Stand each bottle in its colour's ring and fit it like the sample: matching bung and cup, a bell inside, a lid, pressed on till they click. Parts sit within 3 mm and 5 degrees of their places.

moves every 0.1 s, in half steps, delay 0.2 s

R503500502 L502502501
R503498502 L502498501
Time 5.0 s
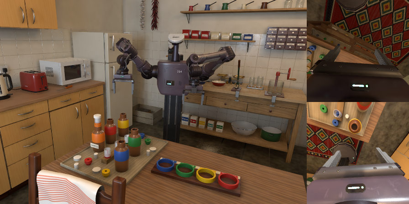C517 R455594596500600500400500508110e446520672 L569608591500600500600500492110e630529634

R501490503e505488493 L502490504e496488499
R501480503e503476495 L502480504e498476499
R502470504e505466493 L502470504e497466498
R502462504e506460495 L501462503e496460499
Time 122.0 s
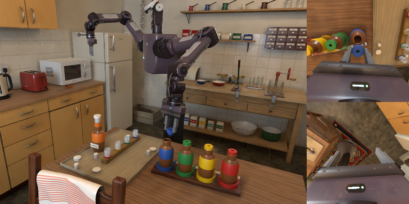C517 R378542694500600500466500594110e442468734 L526611490491599489422500562037e574502545

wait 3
L498504499
L493508493
L486512485
L482516480
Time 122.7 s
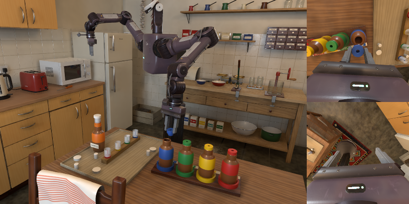C517 R378542694500600500466500594110e442468734 L526612489491599489422500562037e574502545

L484514484
L490510490
L496506495
L498504499500502500500
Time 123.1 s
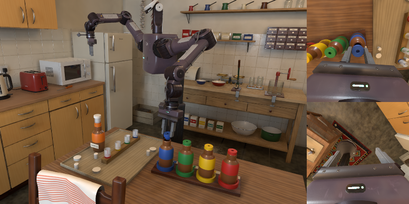C517 R378542694500600500466500594110e442468734 L522615485491599489422500562037e570505540

L498504499
L498506499
L500506500495500504500
L502506501491498506500
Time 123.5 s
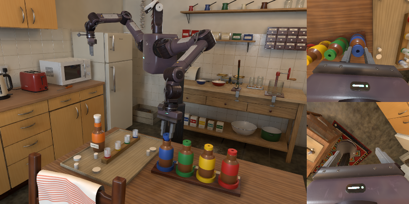C517 R378542694500600500466500594110e442468734 L522616484491599489422500563037e569506539

L504504505490486508500
L504504505490472508500e520504516
L502504504491466506500
L502502504492464504500
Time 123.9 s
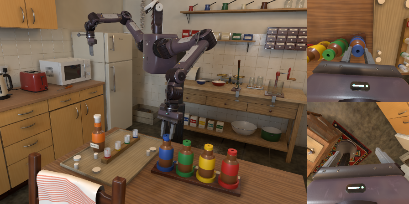C517 R378542694500600500466500594110e442468734 L522617484488597481416500554037e572506542

L503502502496464502500
L503502502500464500500
L502502504501462498500
L501500503500462500500
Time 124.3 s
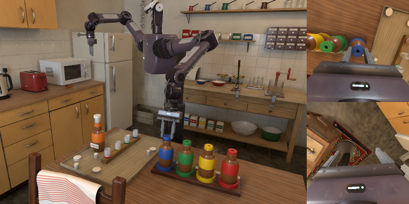C517 R378542694500600500466500594110e442468734 L522617484491597475405500532037e573506543

L502500501500464500500
L503502502500464500500
L502502504498464499500e494516491
L501500503498464499500
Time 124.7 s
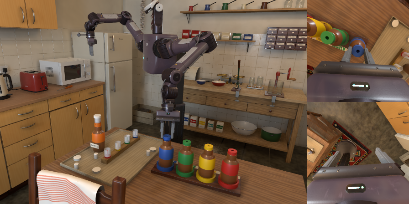C517 R378542694500600500466500594110e442468734 L522617484500597474400500499037e571508540

L501500503500464500500
L503502502500464500500
L503502502500464500500
L503502502501466498490
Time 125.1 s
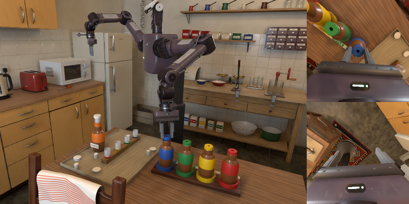C517 R378542694500600500466500594110e442468734 L523617485507597475403500475037e570511539

L501502503500478500500
hold
hold
hold
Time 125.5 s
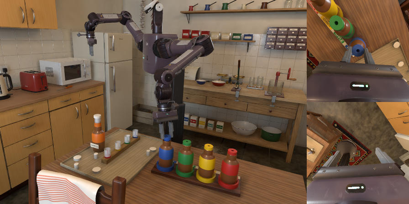C517 R378542694500600500466500594110e442468734 L523617485512596476410500456036e567512536

hold
L503510502
L503520502
L503528502
L502534501
L502540501
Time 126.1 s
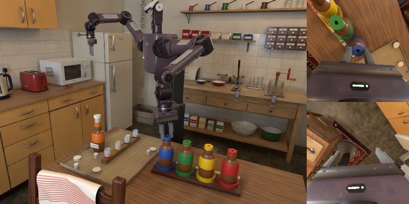C517 R378542695500600500466500594110e442468734 L523618485511596475410499456036e567512536

L502542501
hold
hold
L503518502
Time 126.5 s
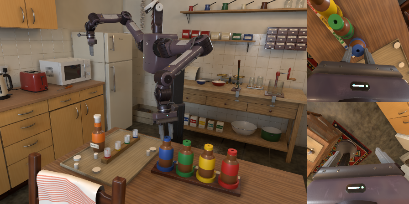C517 R378542695500600500466500594110e442468734 L522619485512596474410499456036e566513535

L503506502506500502518
L503502502
hold
hold
hold
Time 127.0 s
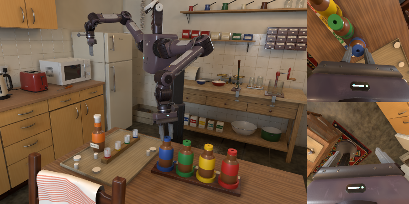C517 R378542694500600500466500594110e442468734 L522619484511597476410500456036e566512536

L501502503500500500500
L501500503
L502490501
L499480502
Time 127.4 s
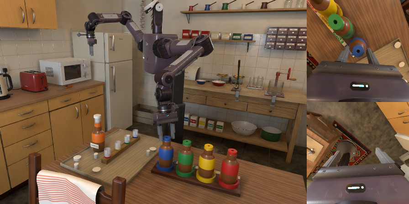C517 R378542694500600500466500594110e442468734 L523620485511597477410500456054e566512536

L488468506e507502505
L476464510500502500500e502506501
L455476512500510500500e490512490
L437496517498520499497
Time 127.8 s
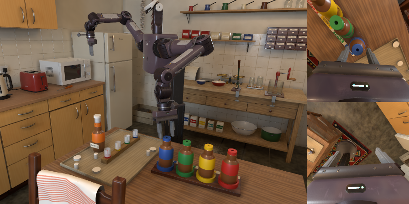C517 R378542694500600500466500594110e442468734 L521615485511597477410500456054e567512537

L431506515498528499500
L434512515498534499500
L434514518499534502500
L437518517499534502500
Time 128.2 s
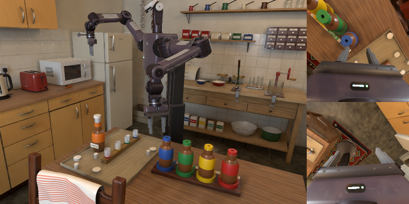C517 R378542694500600500466500594110e442467734 L509613488509596475405500469051e563515534

L438522515499536502500
L440526517500536500500
L439528518498534499500
L438530515497534501500
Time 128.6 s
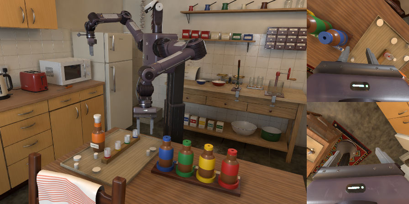C517 R378542694500600500466500594110e442467734 L494617490501596473400500496051e557517530

L440530517499534502500
L441530518499534502500
L440528517499536502500
L440528517499536502500
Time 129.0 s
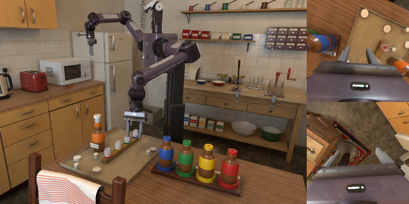C517 R378542694500600500466500594110e442467734 L480623494494596473403500523051e548521526

L440528517499534502500
L440530517499534502500
L439530518499534502500
L440528519499530502500
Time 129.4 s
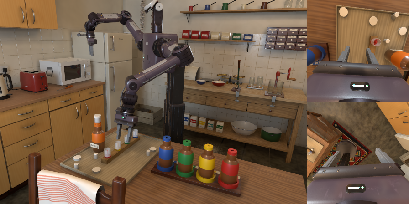C517 R378542694500600500466500594110e442467734 L466630497486596475413500549051e539525524

L447526517499522502500
L456522514500514500500
L470514508
L482508505499502502500
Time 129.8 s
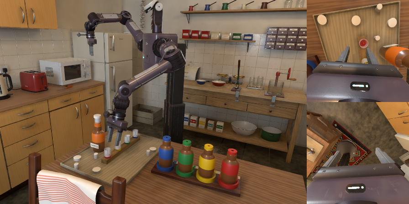C517 R378542694500600500466500594110e442467734 L453636500480596479426500567051e530530523

L493504503
hold
L502500501
hold
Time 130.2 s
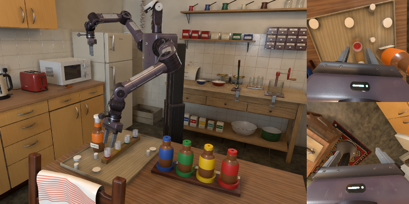C517 R378542694500600500466500594110e442467735 L448638501479596479428500569051e526532523

hold
L498506499
L495512494
L495520494
L495530494
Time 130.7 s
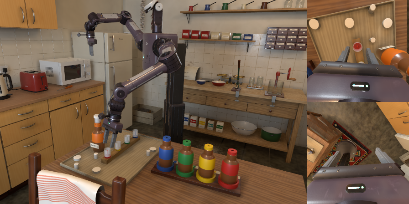C517 R378542694500600500466500594110e442467735 L447639501480596479428500569051e524533523

L498534496
L500534500
L502526501
L503520502498500499474
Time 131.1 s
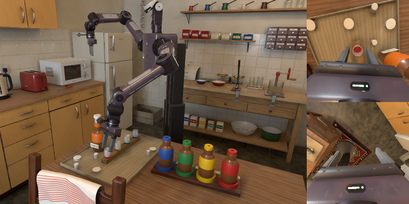C517 R378542694500600500466500594110e442467735 L446645499480596479428500569051e521536524

L501512503
L501506503
hold
L502502501
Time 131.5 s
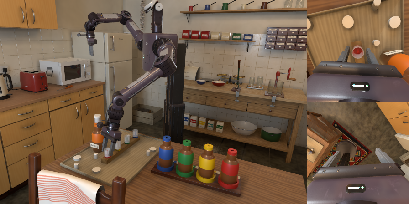C517 R378542694500600500466500594110e442467735 L446649499480596479428500569047e519538524

hold
L502502501500500500492
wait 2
L502492501500500500490
L503478502
L502458501
